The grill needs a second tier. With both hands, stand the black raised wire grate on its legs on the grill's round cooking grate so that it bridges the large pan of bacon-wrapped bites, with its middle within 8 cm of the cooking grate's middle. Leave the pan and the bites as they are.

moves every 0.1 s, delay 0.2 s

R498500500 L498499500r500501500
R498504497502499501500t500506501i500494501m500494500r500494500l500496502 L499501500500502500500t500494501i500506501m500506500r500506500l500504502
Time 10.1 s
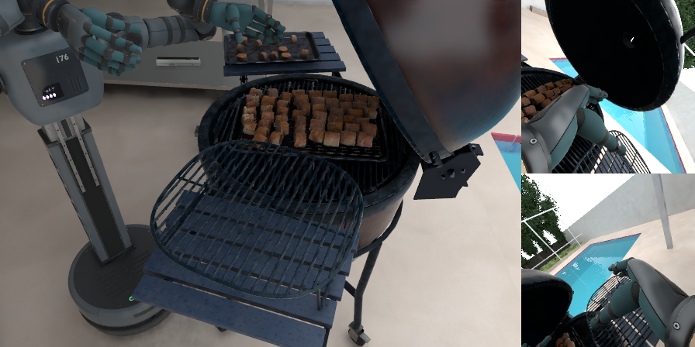C543 R444584429591538518522493403096t515488623i521606624m504606625r487607622l472604602e355586395 L501604477554527420419491442096t515512623i521394624m504394625r487393622l472396602e457632551

R498511491505498503500t500511501i500489501m500488500r500488500l500491504 L501503501499504500500t500489501i500511501m500512500r500512500l500509504
R495519483509496504500t500511501i500488501m500488500r500488500 L503506500497508499500t500488501i500512501m500512500r500512500
R491527477515492503500t500512500i500488500m500488500r500488500 L505510500496512499500t500487500i500512500m500512500r500512500
R487530475519489501500t500509500i500493500m500493500r500494500l501495502 L507514500496514499500i500507500m500507500r500506500l501505503
R484529476520487498500t500512500i500495500m500497500r500495500l501494503 L509516499495515499500t500488500i500505500m500503500r500506500l501507503
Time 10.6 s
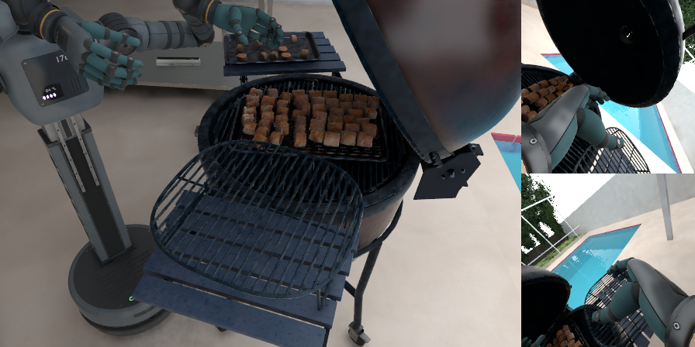C543 R442592422587539529528508405076t515501624i521592626m504593625r488593622l472596606e349596389 L502607477544524414413490452076t515499624i521408626m504407625r488407622l472404606e453642552

R482527481519486495500t500502500i500499500m500498500r500498500l500492503 L511518499494516499500t500498500i500501500m500502500r500502500l501508503
R482525485519487492500t500503500i500499500m500499500r500495500 L512521498493515499500t500496500i500502500r500504500
R483524487519488490500t501517499i500491500m500494500 L515524497492513499500t501482498i500510499m500507499r500503500
R483525489519489489500t500501500i500498500m500497500r500498500 L518527495491512499500t499500500i500502500m500503500e487515498
R484526491520491489500t500505500i500496500m500497500r500499500 L519529493490508499500t500497500i500503500m500503500e490513496
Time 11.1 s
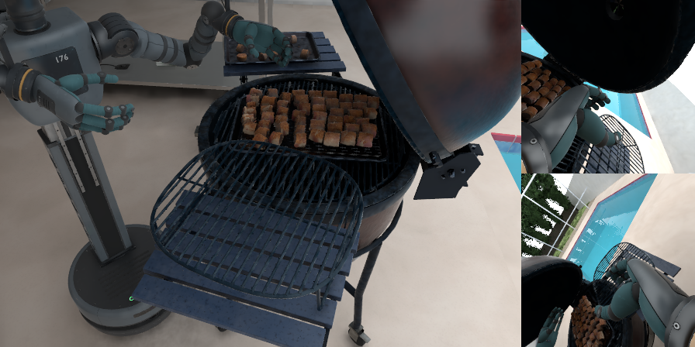C543 R433606413579513560553536423059t515512624i521585626m504587625r488586622l472587610e325621383 L509617475518512402403487480057t515486624i521416625m504413625r488414622l473413610e443658550

R484527493521493488500t499491500i500502500 L520529492489504500500t499510500i500497500
R485528494521496488500 L520528490489500502500
R487529495522498490500 L520528489489496503500t500505500
R489531495523502493500t500498500 L520527489489493505500
R491533494523506497500 L520526488490492506500
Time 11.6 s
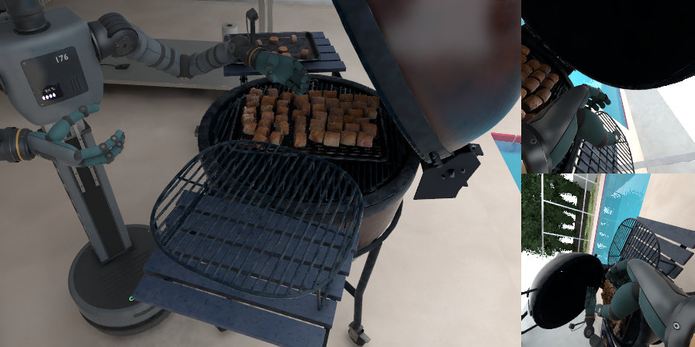C543 R425620410570471566570549447059t515510624i521584626m504585625r488585622l472587610e309636390 L520633470513492401402482489059t515490624i521416625m504416625r488415622l473413610e439665545

R494528498519506500500e493497501 L516521488492493506500
R497522499514505502500 L511516491494494506500
R498518496510506504500 L509512494496495505500
R498517496509506505500 L508511494496495504500
R499519496509506506500 L510512493496495506500
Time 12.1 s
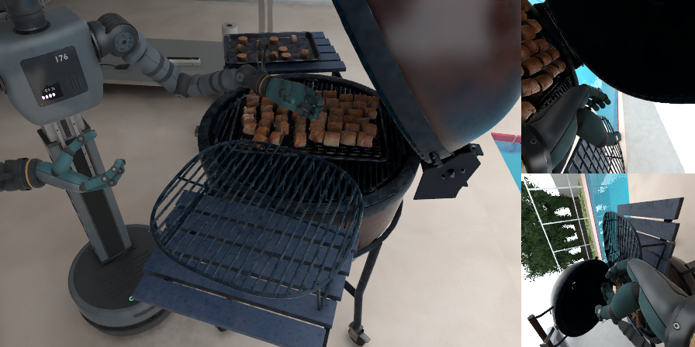C543 R423634406576453545564564458060t515509624i521584626m504585625r488585622l472587610e306633391 L529643464526480405407470481060t515491624i521416625m504416625r488415622l473413610e439673532

R500527495512508510500 L515516489495494509500
R502534493513511515500 L519520486495493512500
R503537493511514518500 L520522484496494514500
R504536495509515518500 L519521485497495516500
R505533497507516518500 L518519487498497517500
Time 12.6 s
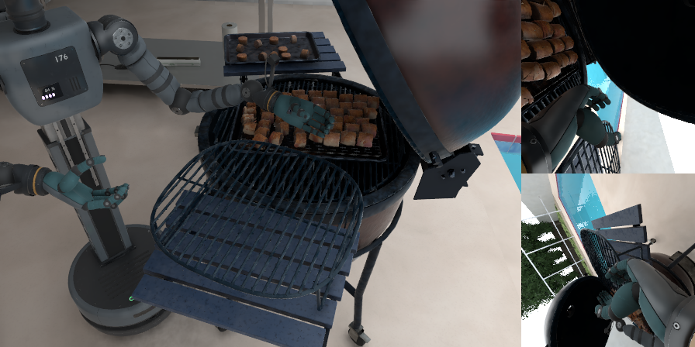C543 R425649402591464520541584463060t515509624i521584626m504585625r488585622l472587610e311625387 L539653458540478411416451474060t515491624i521416625m504416625r488415622l473413610e440677515

R506528499506517518500 L518517488500498517500
R507523502505519517500 L517515489501500516500
R508519505503520515500 L516513489502502516500
R508514508502522512500 L514512490503503516500
R507510511501522510500 L513511492503503516500
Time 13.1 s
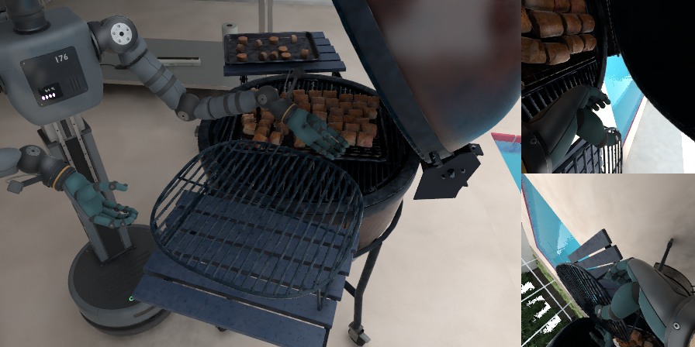C543 R429665400599494486500594465060t515509624i521584626m504585625r488585622l472587610e334621383 L550663450546492412436428473060t515491624i521416625m504416625r488415622l473413610e449670503

R505505513500520508500 L510509493503503514500
R503502512500518506500 L508506494503503511500
R502501509500513504500e532504512 L504504496502503508500
R500500506500508502500e521499509 L502502498501502505500
R499499503e510496504
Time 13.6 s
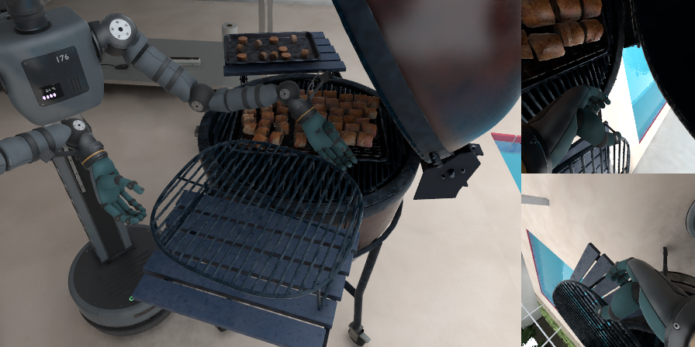C543 R432669405588508454476592470060t515509624i521584626m504585625r488585622l472587610e361624389 L556669446541507409453416472060t515491624i521416625m504416625r488415622l473413610e459659499

R499499501500501500500e503498501
hold
R498500500
hold
hold
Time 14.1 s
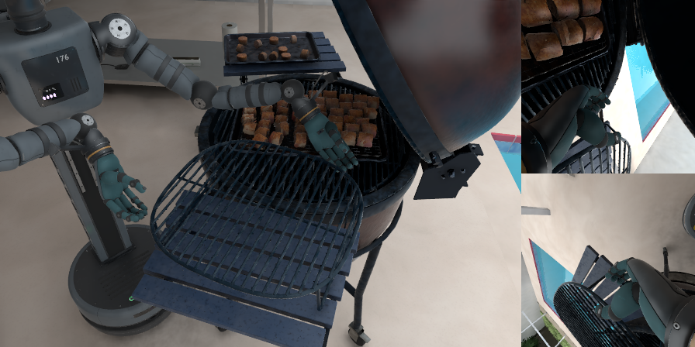C543 R433669405586509451474592471060t515509624i521584626m504585625r488585622l472587610e363623390 L556669446540508409455415472060t515491624i521416625m504416625r488415622l473413610e460658499

R497499500 L497498500
L496497500
hold
hold
L498500501
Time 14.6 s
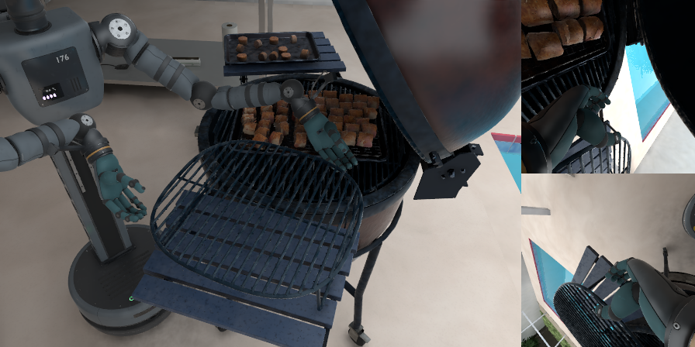C543 R432669405586509451474592471060t515509624i521584626m504585625r488585622l472587610e363623390 L556669446540508409455415472060t515491624i521416625m504416625r488415622l473413610e460658499

Rt500501500m500499500r500499500 Lt500498500i500501500m500501500r500501500
R502500500t500505500i500496500m500495500r500495500l500496500 L497499497500502500500t500494500i500505500m500505500r500505500l500504500
R506500499 L495498491500505500500
R512500498t500505500i500495500m500495500r500495500 L493498484500508500500t500495500i500505500m500505500r500505500
R516500498t500504500i500495500m500495500r500495500l500497500 L490498478500511500500t500496500i500505500m500505500r500505500l499503499
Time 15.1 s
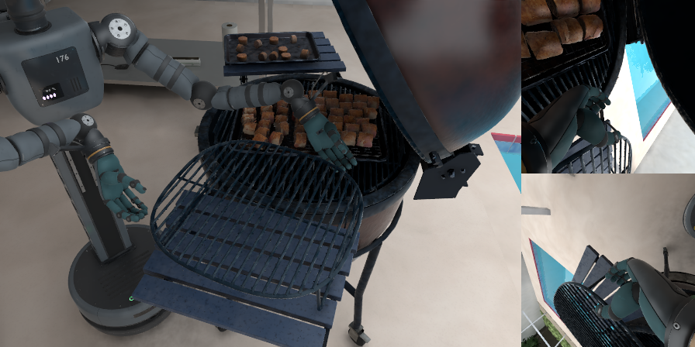C543 R434669405586509451474592471053t515513624i521581626m504581625r488581622l472583610e364623390 L555669444537508407454415474051t515486624i521420625m504420625r488419622l473416610e460657498

R519500498t500504500i500495500m500495500r500495500l500496500 L489498475500513499500t500496500i500505500m500505500r500505500
R519499498t500504500i500494500m500495500r500495500 L489498474500514499500i500505500m500505500r500505500l500504500
R517499498t500504500i500494500m500495500r500495500l500497500 L490498477500512500500t500496500i500505500m500505500r500505500l500506500
R514499498t500504500i500494500m500495500r500495500l500496500 L491498481500510500500t500496500i500504500m500505500r500505500l500506500
R510499498t500504500i500494500m500495500r500495500 L492498486500507500500t500496500i500504500m500505500r500505500l500505500
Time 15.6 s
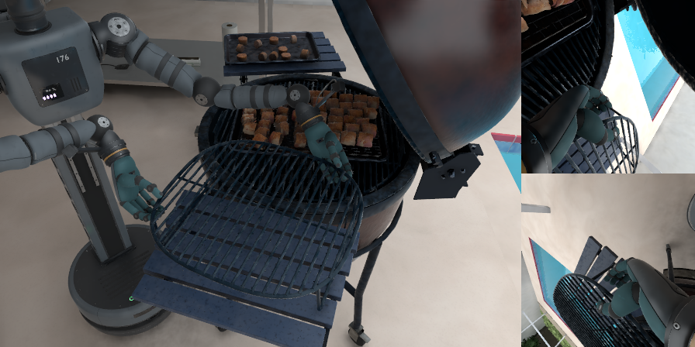C543 R444669404586509450474592471040t515518624i521573626m504573625r488574622l472579610e369623393 L550669431515508401449415485039t515481624i521427625m504427625r488426622l472422609e464650493

R506500499t500504500i500494500m500495500r500495500l501496500 L494498491500505500500t500496500i500504500m500505500r500505500l500505500
R502500500t500504500i500494500m500495500r500495500l501496500 L495499496t500496500i500504500m500505500r500505500l500505500
Rt500505500i500494500m500495500r500495500l500496500 Lt500496500i500504500m500505500r500505500l500505500
Rt500505500i500494500m500495500r500495500l500496500 Lt500496500i500504500m500505500r500505500l500505500
Rt500505500i500493500m500495500r500495500l500496500 Lt500496500i500504500m500505500r500505500l500505500
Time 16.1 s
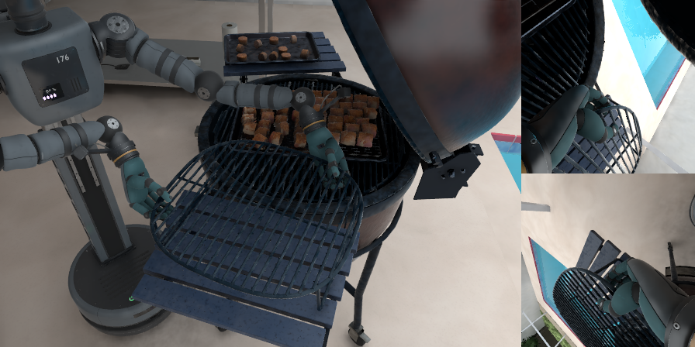C543 R448669403587509451474592471025t515524625i521564626m504566625r488566622l473572610e371623394 L548669426507508401448415489026t515475624i521433625m504435625r488434622l472430609e465645491

Rt500505500i500493500m500495500r500495500l500495500 Lt500496500i500504500m500505500r500505500l500505500
Rt500505500i500493500m500495500r500495500l500495500 Lt500495500i500505500m500505500r500505500l500505500
Rt500505500i500493500m500495500r500495500l500494500 Lt500495500i500505500m500505500r500505500l500505500
Rt500505500m500494500r500495500l500494500 Lt500495500i500505500m500505500r500505500l500505500
Rt500500499i500497499m500494500r500494500l500494500 Lt500495500i500505500m500505500r500505500l501505500
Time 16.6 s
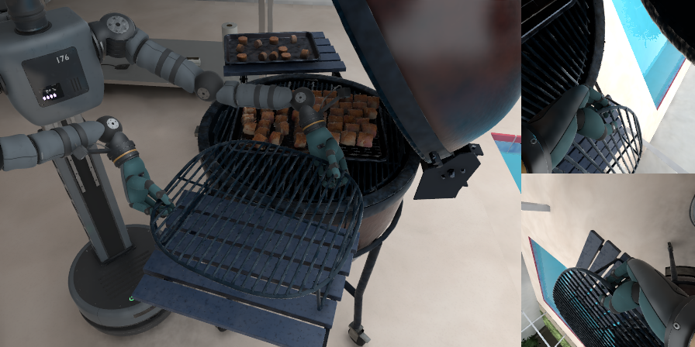C543 R448669403587509451474592471010t515531625i521554626m504558626r488558622l472565610e371623394 L548669426507508401448415489012t515469624i521440625m504443625r488442622l472438609e465646491

Rm500494500r500494500l500494500 Lt500495500i500505500m500505500r500505500l501505500
R499499501497500499500t501514496i499489496m500498498r500492500l500490500 L497499501497500499500t500498500i500501500m500501500r500505500l500506500
R499500501492500498500t503530489i498483493m500496496l500490499 L497500501492500498500t501485495i500508497m500503498l500505500
R499500501489500497500t505541480i498476489m500493495 L497500501490500497500t503471487i499515493m500505496
R498501501489500497500t504539479i499474487 L497500501490500497500t505463480i499520490m500508495
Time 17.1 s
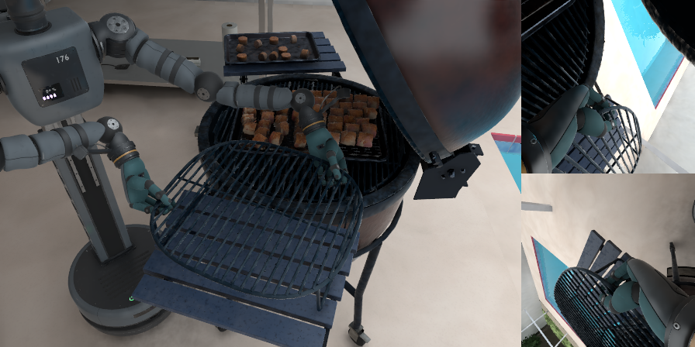C543 R448669403587505450476591466002t516535624i519553626m504551624r488548622l472552610e372624395 L548669426507503400447416494004t515465625i521444626m504448625r488449622l472447609e465647491

R498500500493500499500t501536480i502472486 L498498503492499498500t506465480i498521489
R498497498497499500500t498534482i499470485m501496498 L497496506497498499500t505468482
R498491495499497501500t495527485i498471486 L497490510499496499500t504469483i501524489m501506498r500502500l500501500
R497485493499496501500t494526486i498471486 L496483515499494499500t501470483i498525488
R497480489499494500500 L493476518499492498500t501471484m501506497
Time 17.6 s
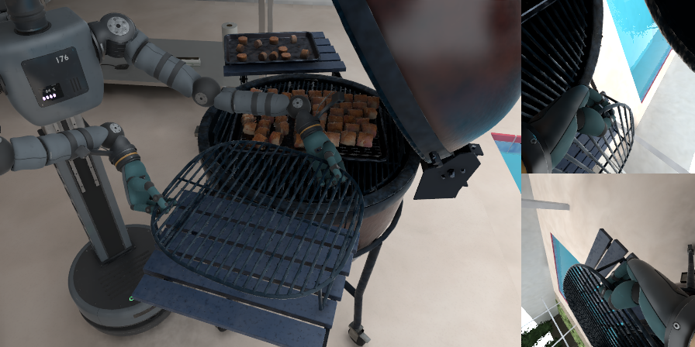C543 R449668403588497453479588456000t523544621i520556627m504547622r488547622l472549609e373624395 L547668427509493401446416501000t518457622i522443625m504453622r488450622l472448609e462653492

R497478485499492500500 L490473519498491498500i499527486
R498480485499493500500t492526486m500495497 L490476514498492498500t500474486m501508495
R499485488499495499500 L493482509498494498500e495507505
R499490492499497499500 L496488505497496498500t496475486m500509494
R499494497t491526486 L498491503
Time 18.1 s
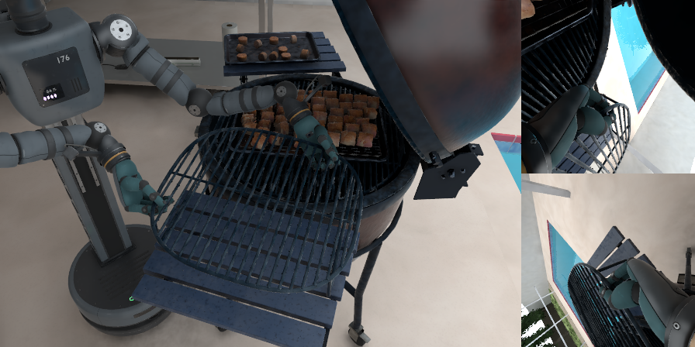C543 R449660397593498464485588454000t522544621i520556627m504547622r488547622l472549609e364617390 L543661435522494403446416493000t521455621i520443626m506452624r488452622l472449609e456663497

Lt494474486i500524489
Rt490526486
hold
R498496496498499499500 L497493501498498498500t493475486i500526487m498510493
R499494489498497499500t489526486 L495492501498496498500
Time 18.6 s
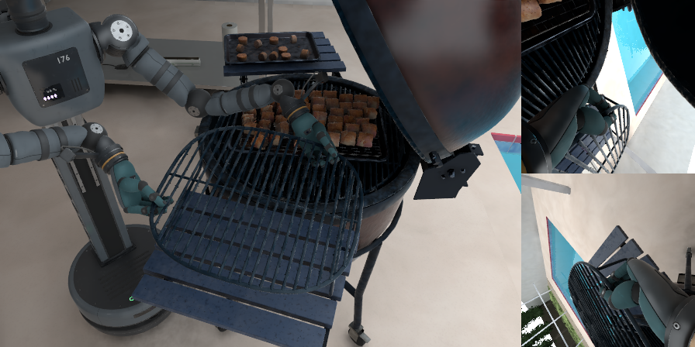C543 R449659396594497465485588454000t521543622i520556627m504546622r488547622l472549609e363616389 L543660435523493403446416493000t521456622i519443626m507452623r488452622l472449609e456663498

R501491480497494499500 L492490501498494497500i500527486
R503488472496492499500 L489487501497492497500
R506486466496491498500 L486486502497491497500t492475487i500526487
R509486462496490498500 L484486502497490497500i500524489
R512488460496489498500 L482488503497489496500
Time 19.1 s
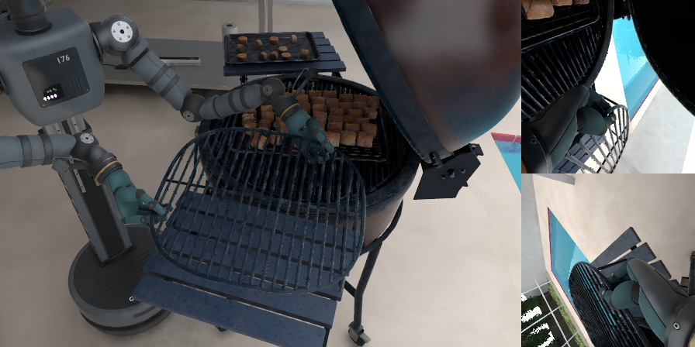C543 R452656385597495476492587451000t521543622i520556627m504546622r488547622l472549609e353613386 L540655436535490407445417488000t521456622i520443626m503453622r488452622l472449609e450668496

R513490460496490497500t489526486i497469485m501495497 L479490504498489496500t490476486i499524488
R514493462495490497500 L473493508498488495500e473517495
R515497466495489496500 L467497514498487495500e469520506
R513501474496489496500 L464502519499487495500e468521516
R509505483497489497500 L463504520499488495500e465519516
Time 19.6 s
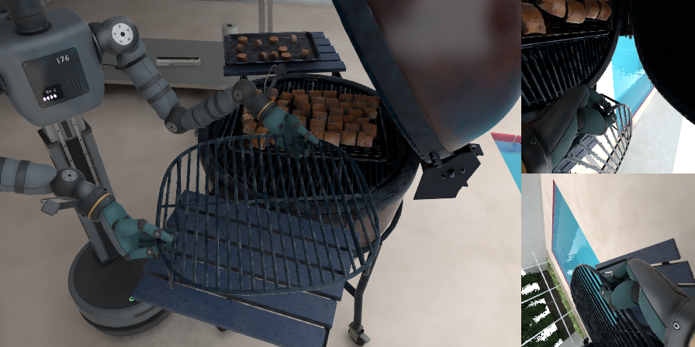C543 R460653365599489497507584445000t521543622i521556627m505547622r488547622l472549609e350614385 L528653440555486417446419478000t521455622i521443626m504454621r488452622l472449609e437677495

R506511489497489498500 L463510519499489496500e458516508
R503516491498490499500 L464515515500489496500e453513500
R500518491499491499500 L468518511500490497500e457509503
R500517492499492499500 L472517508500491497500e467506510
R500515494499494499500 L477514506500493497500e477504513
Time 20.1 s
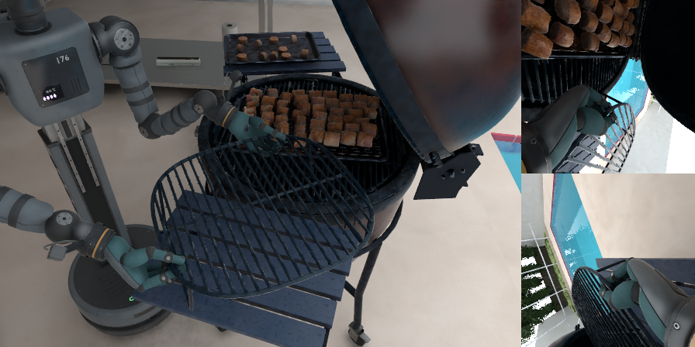C543 R464661359597487519521582447000t521542622i521556627m505547621r488547622l472549609e353624386 L510661450571484431450420467000t521456622i521443625m504454621r488452622l472449609e414685500

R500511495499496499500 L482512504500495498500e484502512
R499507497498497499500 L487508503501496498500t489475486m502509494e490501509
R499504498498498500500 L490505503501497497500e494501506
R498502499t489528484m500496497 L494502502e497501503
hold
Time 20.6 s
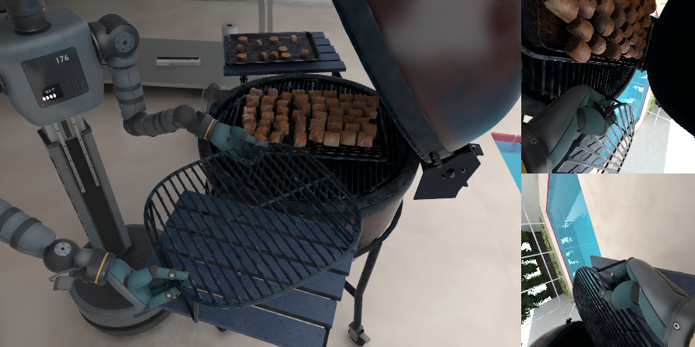C543 R465668357595487528526582449000t521542622i521556627m505546621r488547622l472549609e358630388 L502668452577484439453420462000t521456622i521443625m504454621r488452622l472449609e405686505

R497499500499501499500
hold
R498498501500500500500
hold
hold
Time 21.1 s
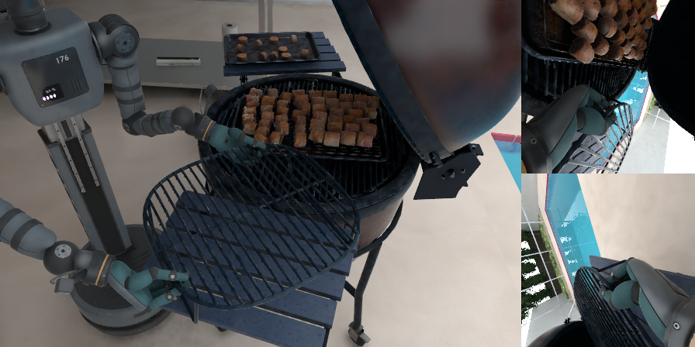C543 R465669357595488528526583450000t521542622i521556627m504546621r488547622l472549609e358630388 L502668452577484439453420462000t521456622i521443625m504454621r488452622l472449609e405686506

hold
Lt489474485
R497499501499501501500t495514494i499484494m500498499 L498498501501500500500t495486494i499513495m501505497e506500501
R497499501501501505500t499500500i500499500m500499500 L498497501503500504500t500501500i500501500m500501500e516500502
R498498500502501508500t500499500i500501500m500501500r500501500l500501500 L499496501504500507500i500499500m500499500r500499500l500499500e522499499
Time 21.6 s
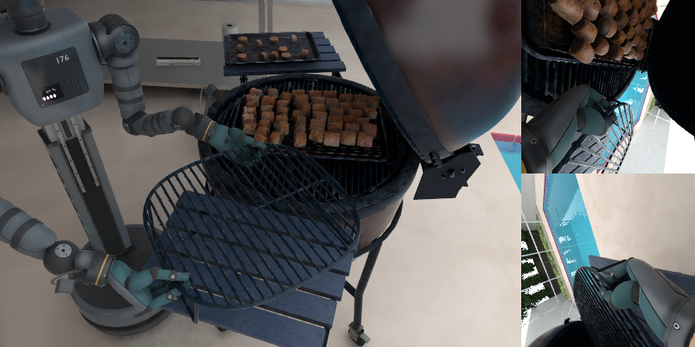C543 R465669357595489528524583450000t521542622i522556627m504546621r488547622l472549609e358629388 L502668452578486439455420461000t521456622i521443625m503454621r488452622l472449609e406687506

R498498500503501510500t499499500i499501500m500503500r500502500l500502500 L499497501504501509500t499502500i501499500m500498500r500498500l500498500e520498493
R498498500503501511500t499499500i500502500m500504500r500503500l500503500 L499498501504501510500t499502500i501498499m500498499r500497500l500497500
R498497500503501511500t499498499i500502499m500504500r500504500l500504500 L499497501505501510500t499503500i500499499m500498499r500496500l500496500
R499497500503501508500t497491500i500511497m500511502r500514501l500512500 L499498501504500508500t497511501i500493499m498486501r500488500l500490500
Rt495482501i500517496m500516504r500519501l500516501 L499499501502500504500t496517502i500487499m499482502r500482500l500485500
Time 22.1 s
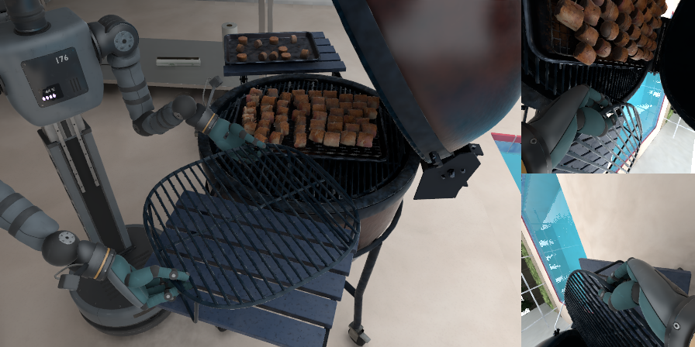C543 R465669357596505527508589455001t521538623i521559628m504549621r488550622l472552609e364618390 L501668452578504437468416456000t521459622i521438625m503450622r488449622l472446609e415686502

R497499502t494476502i499519496m500521504r500519500l500520501 L498500502500499501500t496521502i500480499m500476503r500482501l500481501
R494501501t496479501i500516498m500521502r500517499l501517501e496506498 L498500505500497500500t497522501i500480499m502478502r499483500l500479500
R490501497t498485500i500511501m500517501r500518499l499518500e492507496 L499501508500495500500t498516500i500488500m502484501r500482500l500485500
R487501495t500494500m500512500r500512500l501512499e492504496 L499500512500493500500t498510500i500497501m502491501r500488499l501491499
R484499493t500498500m500507500r500508500l501508499e491502495 L498500517500490500500r501493499l500495499
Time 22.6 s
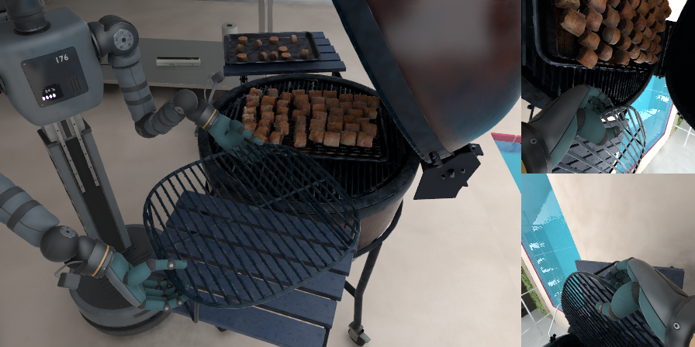C543 R463669356596507526505590456054t515511624i521582624m504577625r488577622l472579610e364617390 L502668454580508441473416453054t516487624i521414624m503420625r487422622l472419610e416685500

R480499491e485503494 L498500522500487500500l500496500
R476500491500501499500l500501500e481502493 L504497524501487501500m500499500r500499500
R474500494500502496500 L514491523503491503500l500499500e519496494
R477499499499503493500 L524488516504499504500e534494495
R482500506499504492500 L532486505505509504500
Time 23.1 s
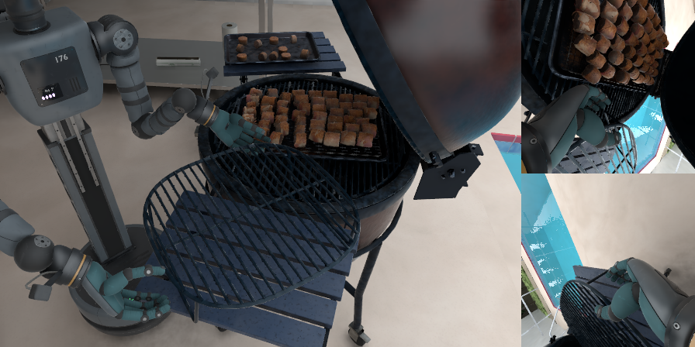C543 R452669351597505524507590456061t515509624i521585625m504584625r488585622l473587609e353617386 L505666466590510458485417447060t515491624i521415625m504416625r488415621l472413609e417684499

R486499511499505492500 L537486497505515504500
R487499514499506492500 L538488494504517503500
R486499517500506492500 L537491492503518502500
R484499519500507492500 L536494490502518501500
R484499521500508494500 L534498488500518500500
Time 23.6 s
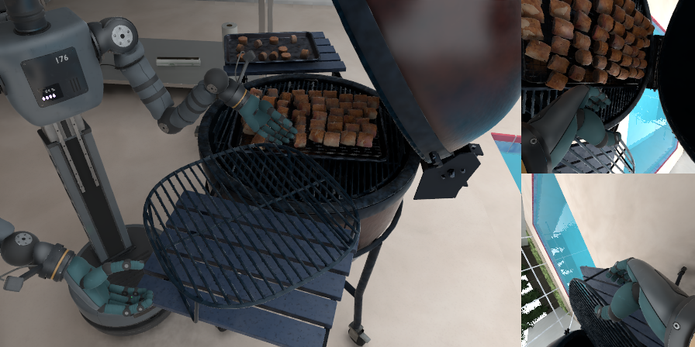C543 R444668356598491515515587454061t515509624i521585625m504584625r488585622l472587609e337623383 L524660464576520438476420445060t515491624i521415625m504416625r487415621l472413609e438678499

R483499524500508496500 L532501486499518499500
R484499526500508498500e482512503 L529504485498518499500
R484500527501508499500 L526507484497518499500
R485501528502507501500 L522510483495517499500
R486501528502506503500 L518511482494517499500
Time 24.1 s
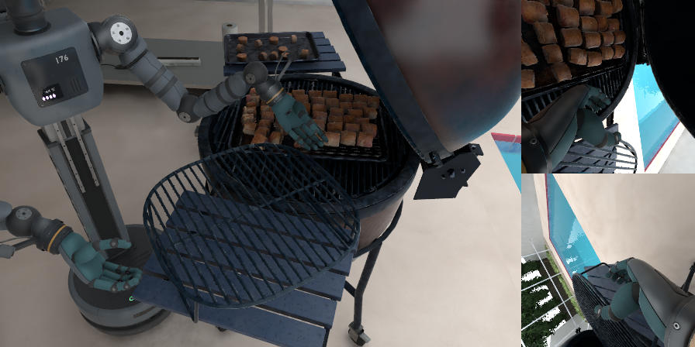C543 R435668370599485497512587452061t515509624i521585625m504584625r488585622l472587609e324630385 L542662454548517414457419461060t515491624i521415626m504416625r487415621l472413609e451669501

R487501525503506504500 L513511482494515499500
R489501522503505505500 L509511484494513499500
R491501518503503504500 L505509486495511499500
R494500514502502503500 L502506491497507500500
R496500508 L500503495498504500500
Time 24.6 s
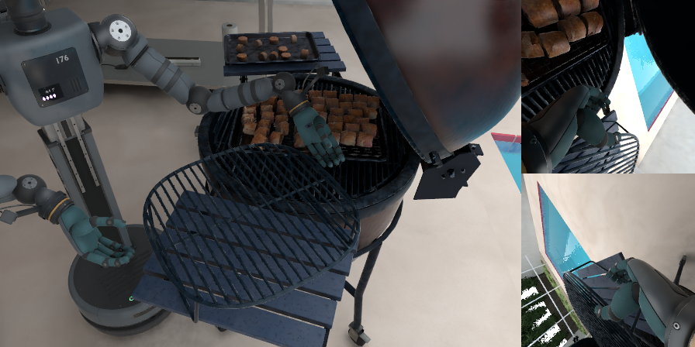C543 R430669381599492488502590456061t515509624i521585625m504584625r488585622l472587609e323629384 L547667445526507404449416480060t515491624i521415626m504416625r487415621l472413609e457662500

R498500503501500500500
hold
R498499500
hold
hold
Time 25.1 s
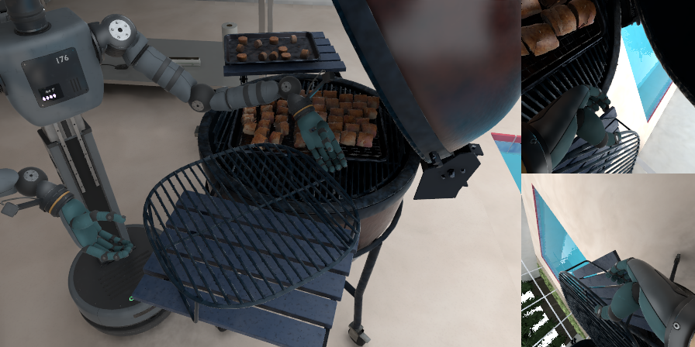C543 R429669383599494487500590457061t515509624i521585625m504584625r488585622l472587609e323629384 L548667444523505403449416484060t515491624i521415626m504416625r487415621l472413609e458661499

hold
hold
R500499500
hold
hold
